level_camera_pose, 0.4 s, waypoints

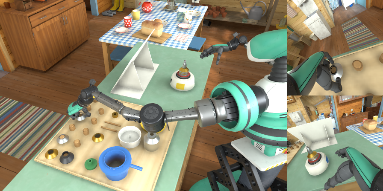R 412 719 1254, -57 65 -50, -68 -4 73, 96, tips 15 -12 123, 21 106 124, 4 106 125, -13 107 122, -28 104 102. L -335 836 858, 8 99 10, 99 -7 -9, 32, tips 16 -13 111, 16 -76 107, 7 -45 64, -10 -43 57, -22 -41 52. Base. Camera 858, 0 63 78, 100 0 0
R603680564443565450432496573096t500500500i500500500m500500500r500500500l500500500 L416709464508599510599493491032t500500500i500500500m500500500r500500500l500500500 B500500500

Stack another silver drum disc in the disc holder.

L419702465508599510599493489001t500478495i503518493m500500499r500500499l500499499
